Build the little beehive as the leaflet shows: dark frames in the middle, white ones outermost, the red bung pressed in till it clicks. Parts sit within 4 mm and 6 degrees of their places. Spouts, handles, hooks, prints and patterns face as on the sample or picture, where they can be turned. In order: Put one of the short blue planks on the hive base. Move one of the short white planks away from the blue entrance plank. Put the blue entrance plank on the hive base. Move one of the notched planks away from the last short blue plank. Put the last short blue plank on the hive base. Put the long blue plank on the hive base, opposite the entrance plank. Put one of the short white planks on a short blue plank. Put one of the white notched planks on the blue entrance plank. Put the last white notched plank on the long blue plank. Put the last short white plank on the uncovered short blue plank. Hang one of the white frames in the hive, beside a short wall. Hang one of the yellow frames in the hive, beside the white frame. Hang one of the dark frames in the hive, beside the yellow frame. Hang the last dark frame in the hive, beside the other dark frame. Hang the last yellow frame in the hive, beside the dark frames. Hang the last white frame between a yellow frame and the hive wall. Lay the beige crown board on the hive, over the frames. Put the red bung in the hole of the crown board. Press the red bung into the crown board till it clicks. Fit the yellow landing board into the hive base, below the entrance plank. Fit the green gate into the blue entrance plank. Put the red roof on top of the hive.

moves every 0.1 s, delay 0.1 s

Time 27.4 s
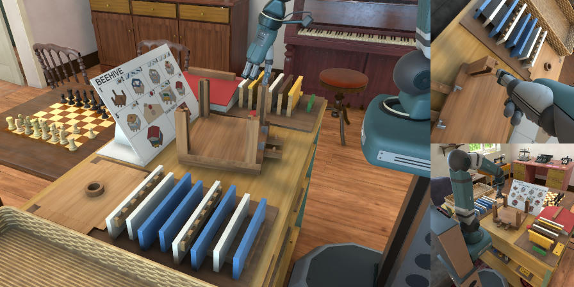C532 R535584477509583555441549436000t564595580i523566596m505568602e624489454

R494509460502481497500
R494509461502482497500
R494509461502482496500
R494508461502481496500
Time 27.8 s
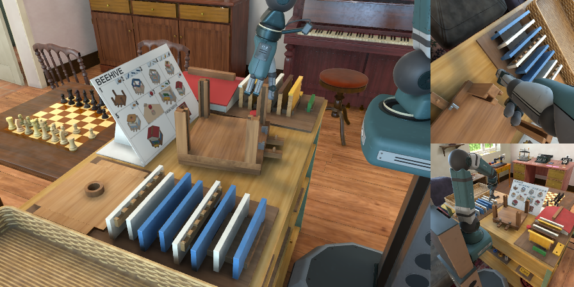C532 R532587461497581558464553424000t564595580i523566596m505568602e620490452

R495510461502481497500
R495511461502481497500
R495513461502481497500
R494514461502481497500
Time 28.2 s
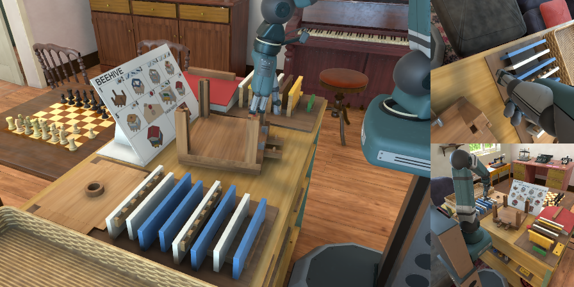C532 R529592446484580558489557419000t564595580i523566596m505568602e614491449

R495515462502481497500
R495515462502481498500
R495514462502481498500
R495514462502481497500
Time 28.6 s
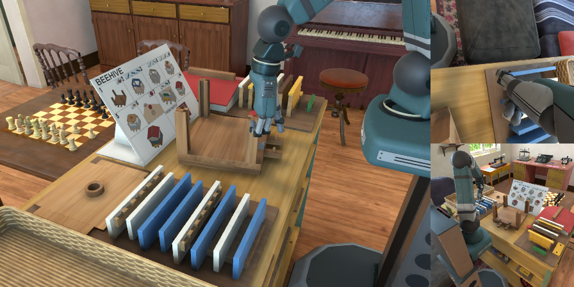C532 R526598430472579554515560421000t564595580i523566596m505568602e606494444

R495515462502481497500
R495515462502481498500
R495515463502481498500
R495515463502481498500
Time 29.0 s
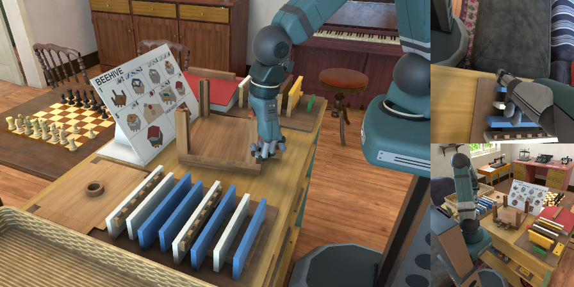C532 R523604414460579548538561431000t564595580i523566596m505568602e598498437

R495515463502481498500
R495515463502480498500
R495514463502480497500
R495514463502481497500
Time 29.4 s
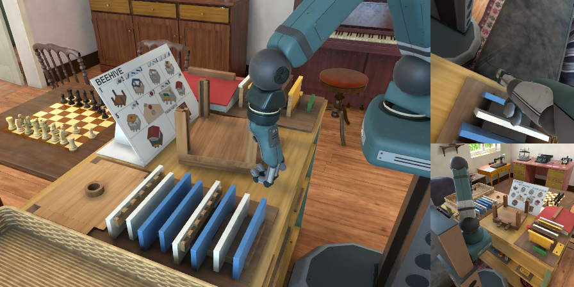C532 R520611397451579537559561447000t564595580i523566596m505568602e591504428

R495514465502482498500
R495513469501484498500
R497510477501488499500
R498508485500492499500
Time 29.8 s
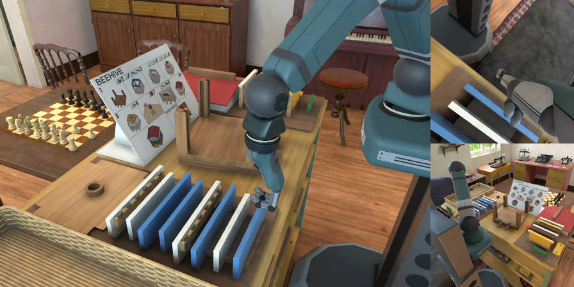C532 R518616384446580527571560463000t564595580i523566596m505568602e586511419

R500504493500496500500
hold
hold
hold
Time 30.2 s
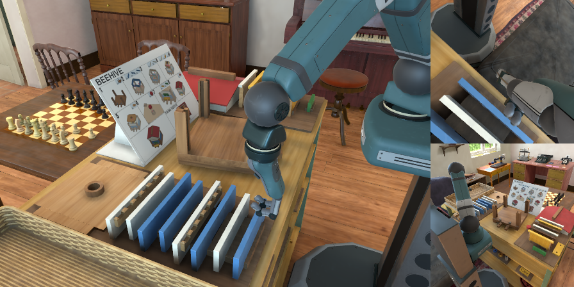C532 R518617382445580525572560466000t564595580i523566596m505568602e586512418

Rt506488506
Rt505488506
Rt514481508
Rt527462507
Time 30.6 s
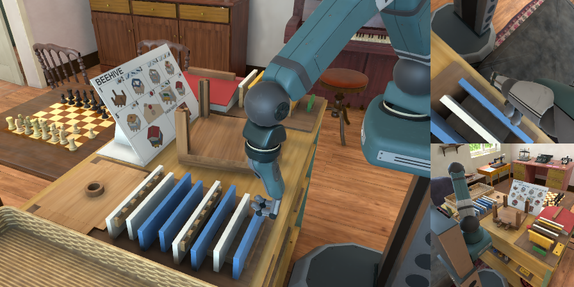C532 R518617382445580525572560466000t571583586i523566596m505568602e586512418

Rt525460506
Rt516463504
Rt507467503
Rt503467502
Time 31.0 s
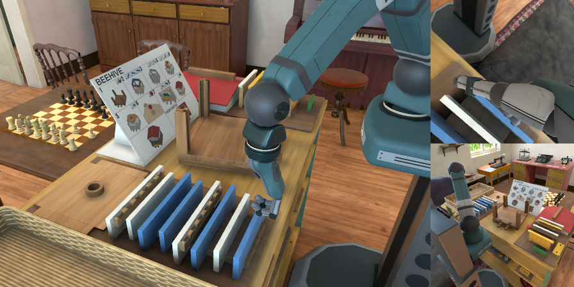C532 R518617382445580526572560466011t596541593i523566596m505568602e586512418

Rt498467503
Rt491468504
Rt487476507
Rt486485507
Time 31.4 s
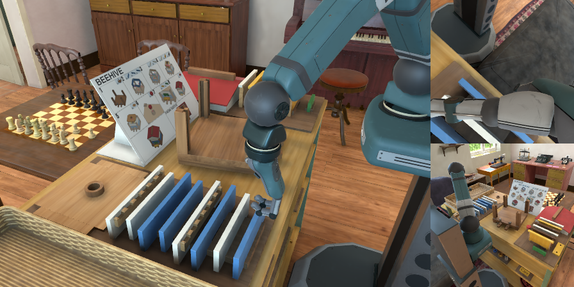C532 R518617382445580526572560466055t589498600i523566596m505568602e586512418

Rt500495498
Rt490495506
Rt480495511
hold
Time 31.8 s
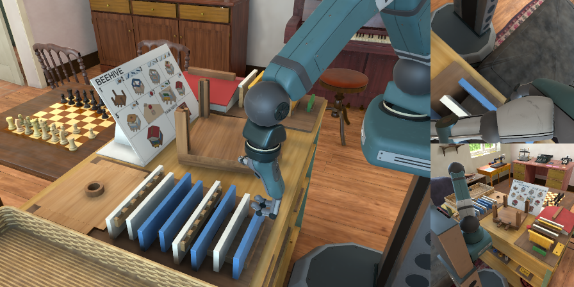C532 R518617382445580526572560466063t575489608i523566596m505568602e586512418

Rt479497509
Rt478498508
Rt476499507
Rt476500506
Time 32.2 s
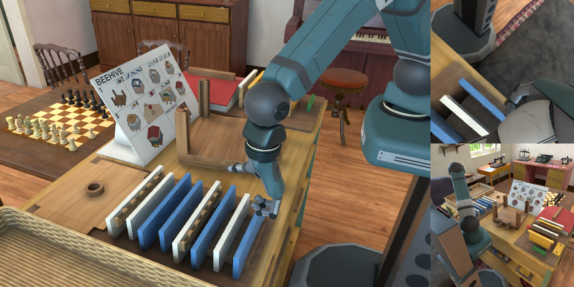C532 R518617382445580526572560466066t550486618i523566596m505568602e586512418

Rt477501504
Rt477502502
Rt484502501
hold
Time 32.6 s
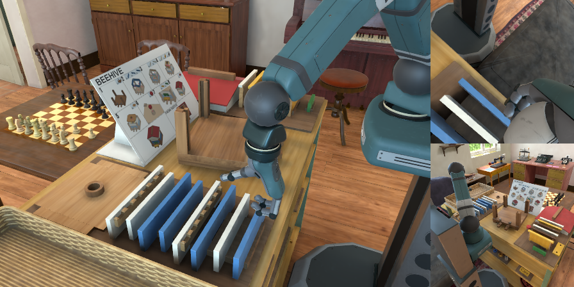C532 R518617382445580526572560466064t518488623i523566596m505568602e586512418

hold
Rt499516501
Rt498525502
Rt499540501
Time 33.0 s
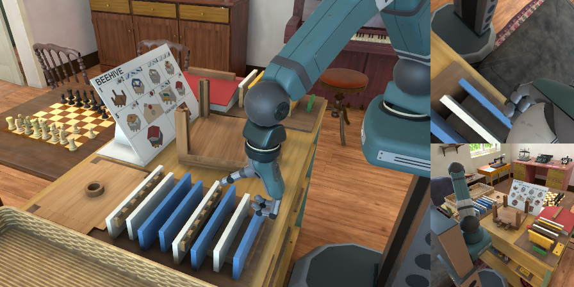C532 R518617382445580526572560466050t515502625i523566596m505568602e586512418

Rt500534499
Rt502530498
hold
hold
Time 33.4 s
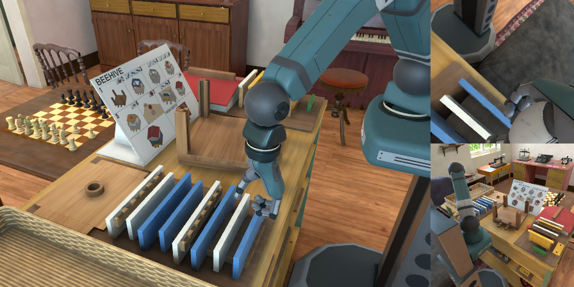C532 R518617382445580526572560466012t516540624i523566596m505568602e586512418

Rt500503499
hold
hold
R501510499500499500500
R503520497
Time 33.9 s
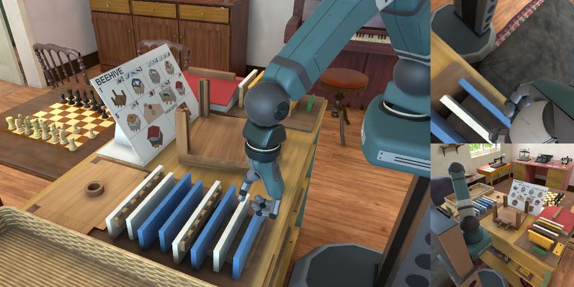C532 R518618382445580525572560466009t516543623i523566596m505568602e585512418

R503522496500499500500
R503517497500499500500
R502510499
hold
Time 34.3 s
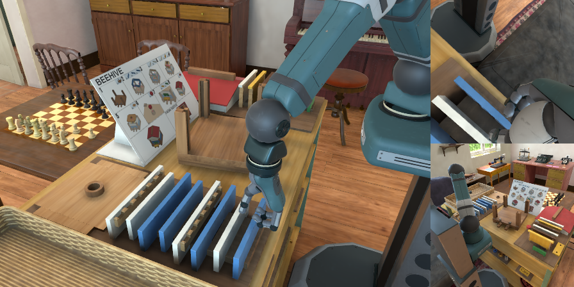C532 R519626380445580525573560467009t516543623i523566596m505568602e583515416

hold
hold
R501507500
R502515500
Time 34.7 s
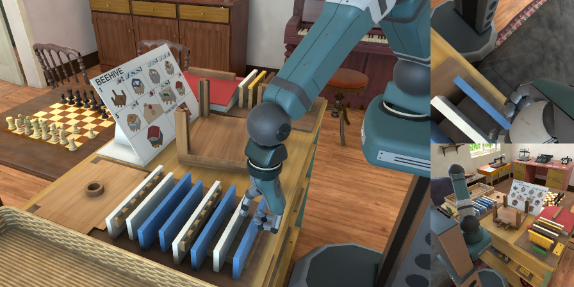C532 R519627380445580525573560467009t516543623i523566596m505568602e583516415

R502520499
R501520500
R499517501
R498512501
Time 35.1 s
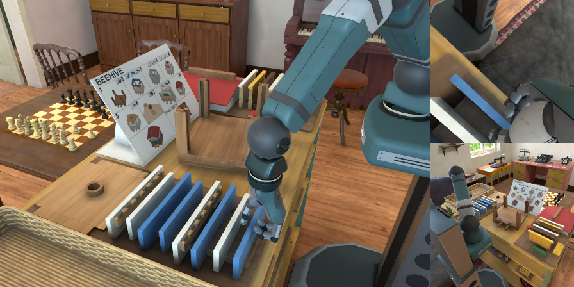C532 R520635380445580525573560467009t516543623i523566596m505568602e580520413

hold
hold
hold
hold
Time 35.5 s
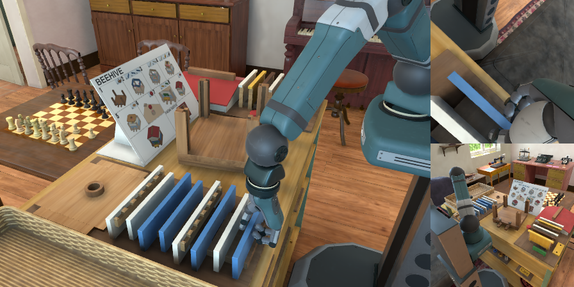C532 R519637380445580525573560467009t516543623i523566596m505568602e580520413

R500500500t502511495
Rt503513494
Rt503513494
Rt503513493
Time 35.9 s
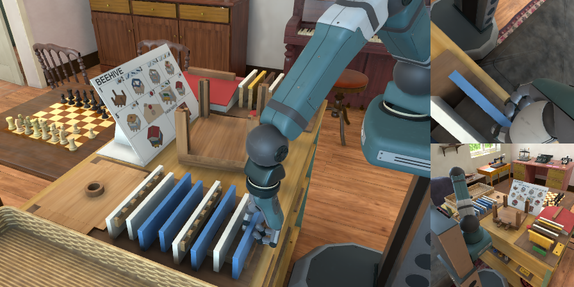C532 R519637380445580525573560467003t517550620i523566596m505569602e580520413

hold
hold
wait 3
R500488500
R500474500
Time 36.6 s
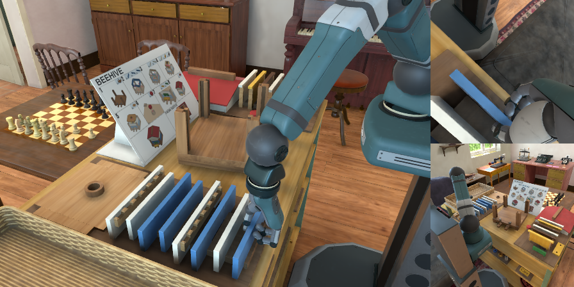C532 R519637380445580525573560467002t518551619i523567596m505570601e580520413

R500461500
R500453502
R500449507500502500500
R500452515500504500500
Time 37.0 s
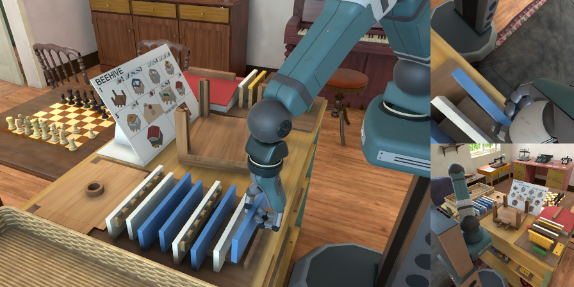C532 R519619381445580525573560467002t518551619i523567596m505570602e587511419

R499460528500508500500
R499468541500512499500
R499474549500514499500
R499477551500514500500
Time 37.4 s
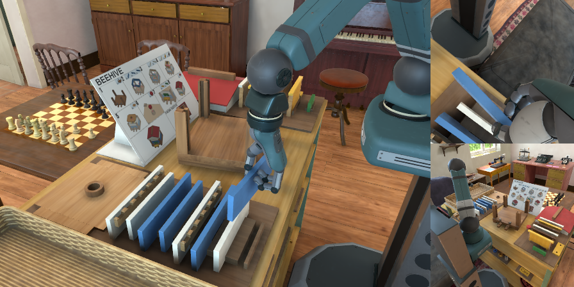C532 R519605392448580530569560460002t518551619i523567596m505570602e592504426

R499478551500514500500
R499478551500515499500
R500478551500515499500
R499478551500514500500
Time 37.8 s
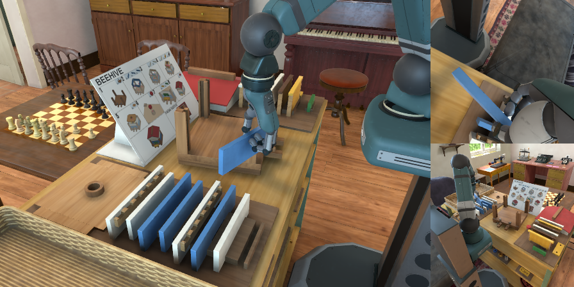C532 R520594417457580542557560445002t518551619i523567596m505570602e599497439

R500480552500515500500
R499484553500515500500
R499492554500515499500
R499497556500516499500
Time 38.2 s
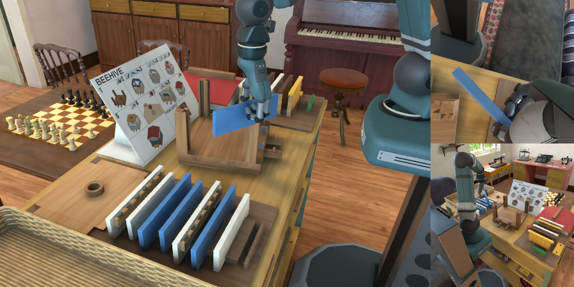C532 R520586440466580550544560434002t518551619i523567596m505570602e603494447

R499500556500516500500
R499500556500516500500
R499500556500516500500
R499500556500516500500
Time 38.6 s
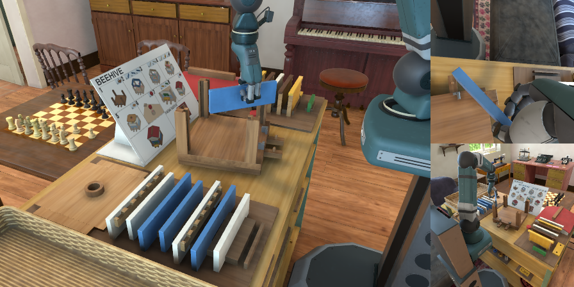C532 R521586464479580556528560425002t518551619i523567596m505570602e602494454

R499500556500515500500
R499500556500515500500
R499500556500516500500
R499500557500516500500
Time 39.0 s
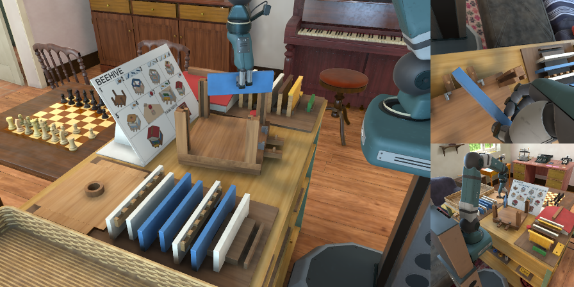C532 R521586488493580560510560421002t518551619i523567596m505570602e599496461

R499500557500516500500
R499500556500515500500
R499501550500514501500
R500503542500512501500
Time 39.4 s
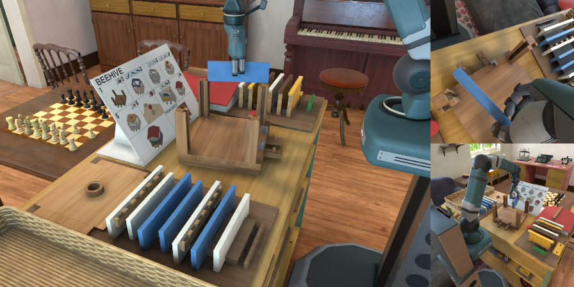C532 R522586512507580560492560420002t518551619i523567596m505570602e594501471

R500507527500508500500
R499509514500504500500
R499507505
hold
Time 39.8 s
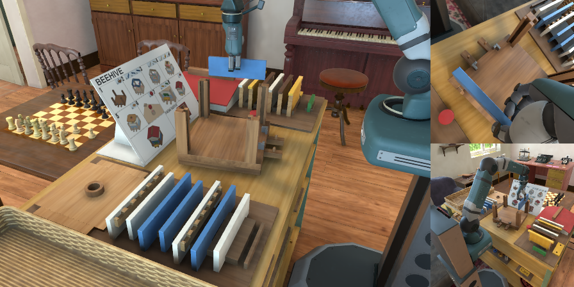C532 R522588522513580558484560422002t518551619i523567596m505570602e591503475

hold
hold
R497502499500499500500
R495504500
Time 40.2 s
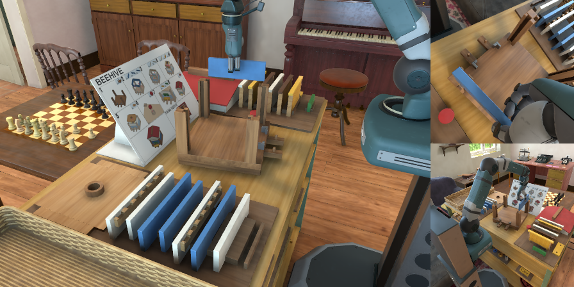C532 R522589523513580559484560422002t518551619i523567596m505570602e591504475

R495505500500498501500
R496504500
hold
hold
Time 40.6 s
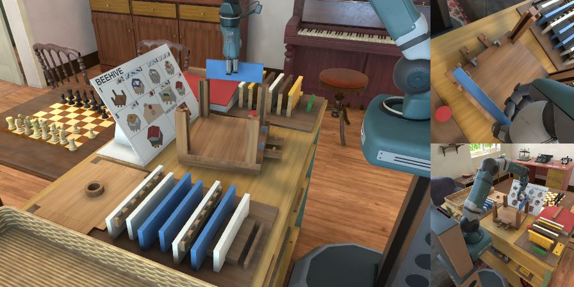C532 R520591523511580559485560422002t518551619i523567596m505570602e590505476

hold
R500500500
hold
R499501500
R500503500
R500504500
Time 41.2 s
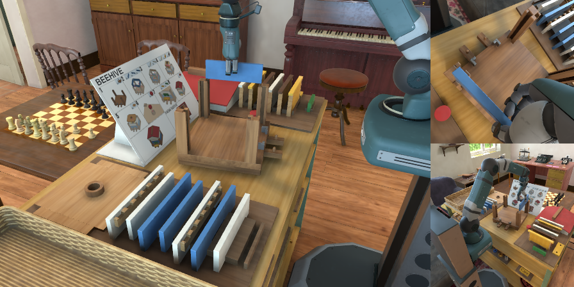C532 R520592523511580559485560422002t518551619i523567596m505570602e589505476

R500505500
R500505500
R500505500
hold
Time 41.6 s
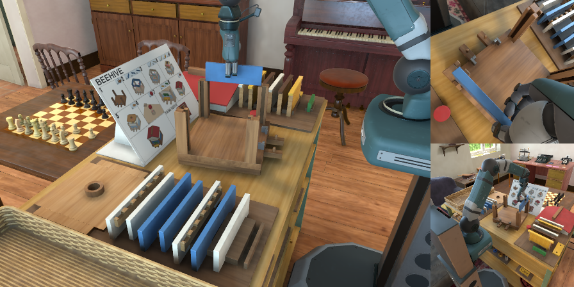C532 R520594523511580559485560422002t518551619i523567596m505570602e589505476

hold
hold
R500508500500500499500
R501517499
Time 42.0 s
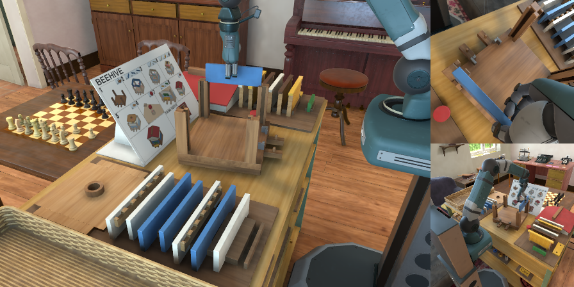C532 R520594523511580559485560422002t518551619i523567596m505570602e589505476

R500522500
R500523500
R501524500
R501524499
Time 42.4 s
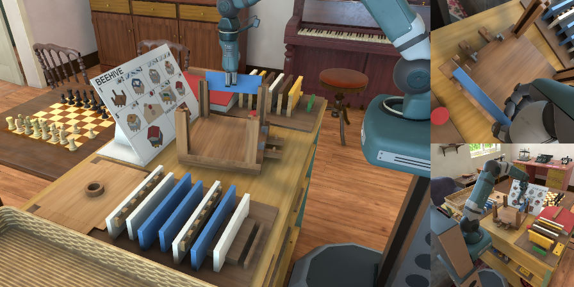C532 R520604523512580559486560421002t518551619i523567596m505570602e585508478

R500525499
R500526500
R500528500
R500527500
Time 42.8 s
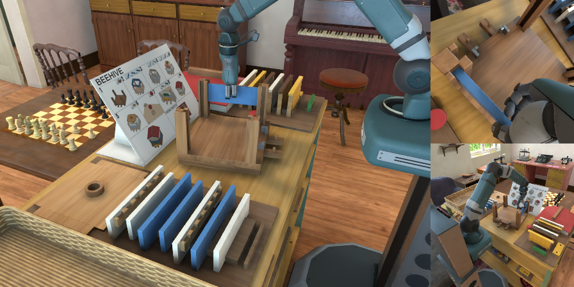C532 R520615523512580559486560421002t518551619i523567596m505570602e582512480

R500526500
R500524500
R500518500
R501511499
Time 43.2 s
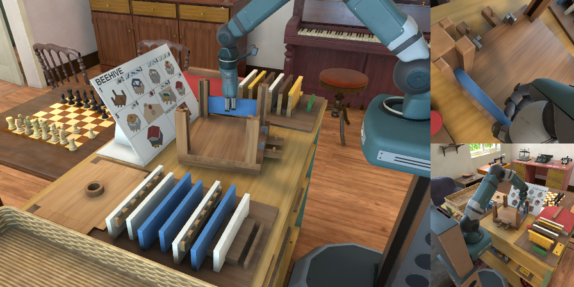C532 R520625523512580559486560421002t518551619i523567596m505570602e579516481

R501504499
R500501500
hold
hold
Rt498491504i500499500m500499500
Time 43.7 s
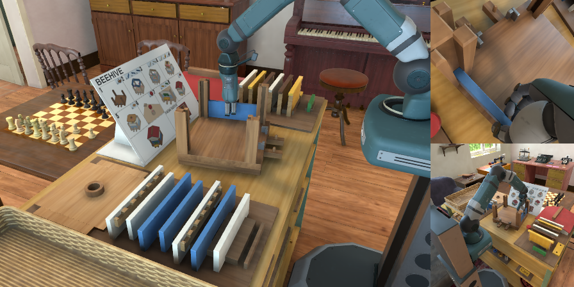C532 R520628523512580559486560421002t518551619i523567596m505570602e578517482

R500500500500500500500t497486505
Rt497486505
Rt498493502i500501500m500501500
Rt500502499
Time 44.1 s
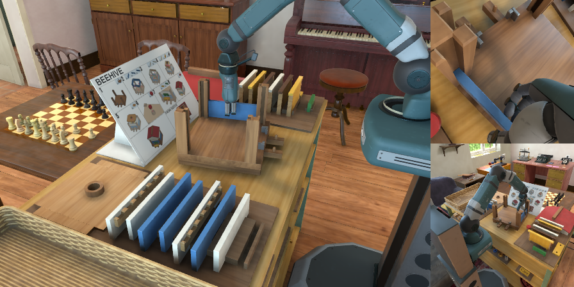C532 R520628523512580559486560421015t515538624i523567596m505569602e578517482

Rt501505498
Rt501506498
hold
hold
R500488499
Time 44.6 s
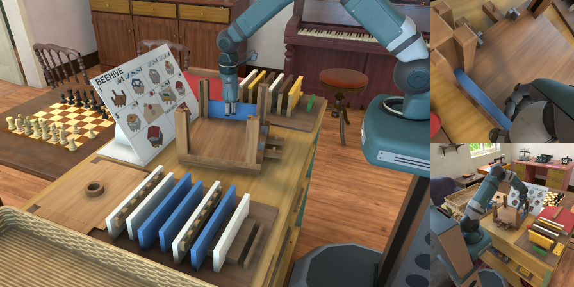C532 R520628523512580559486560421010t516544622i523567596m505570602e578517482

R500475497
R500462494500498500500
R499458489500496500500
R498464474500493500500
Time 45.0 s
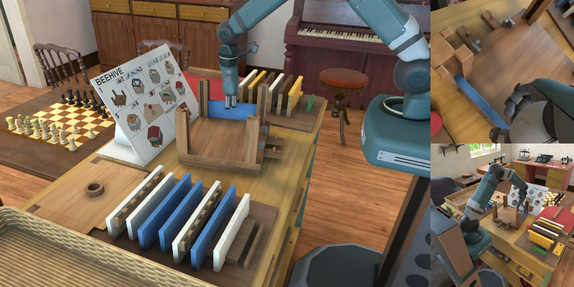C532 R520616521510580559487560421009t517545622i523567596m505570602e583510478

R498475458500489500500
R498483449500486500500
R497487447500485500500
R497489447500484499500
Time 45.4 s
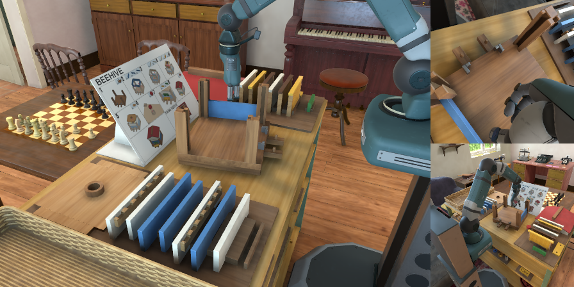C532 R519607506502580560498560420009t517545622i523567596m505570602e587505470

R497489446500484499500
R497489446500485500500
R497490446500485500500
R497492447500485500500
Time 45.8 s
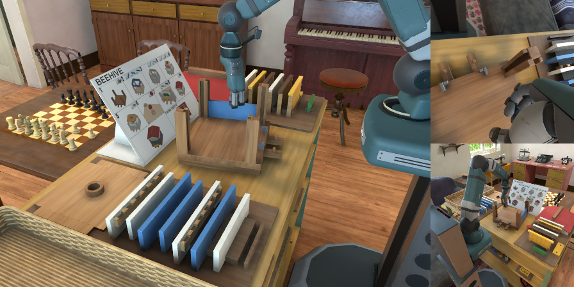C532 R516601480486580559519560422009t517545622i523567596m505570602e592500458

R497495447500485500500
R497499446500485500500
R497505446500485500500
R497512448500485500500
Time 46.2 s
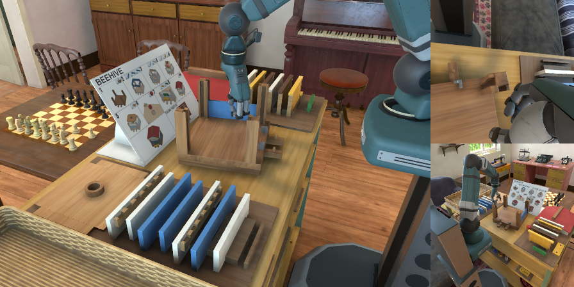C532 R514600456473580554536560428009t517545622i523567596m505570602e592499449

R497517449500485500500
R497519450500485500500
R498520450500486500500
R498520450500486500500
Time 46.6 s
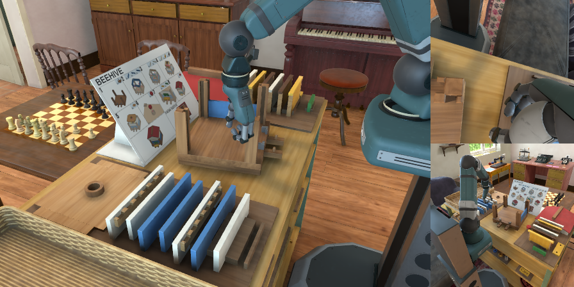C532 R512607434463580547551560438009t517545622i523567596m505570602e588503441

R497520450500485500500
R497520450500485501500
R498520450500486501500
R498520450500486501500
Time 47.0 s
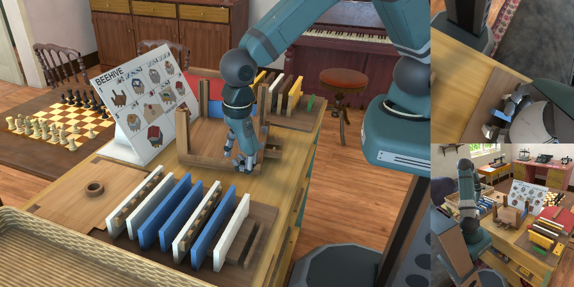C532 R511616412453580538563560450009t517545622i523567596m505570602e583509430

R498519451500486500500
R498517455500487500500
R499515462500489501500
R499511472499491501500
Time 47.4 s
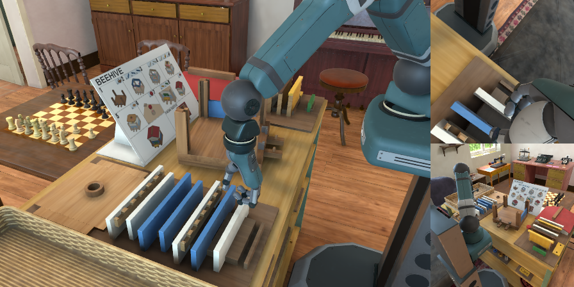C532 R509623394448580529570560462009t517545622i523567596m505570602e580515422

R499507482500494501500
R499504492500497500500
R500501497
hold
